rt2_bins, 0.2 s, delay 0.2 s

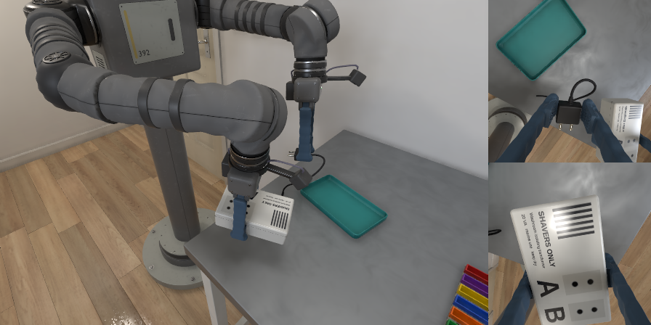R 656 -135 108, -15 8 -99, 51 -85 -14, 89. L 667 41 189, 18 -12 -98, 47 -86 19, 34. Camera 934 -385 511, -60 54 -59, 67 74 -2

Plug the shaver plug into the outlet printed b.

0 125 128 136 127 136 103 92 120 116 142 127 108 106 205
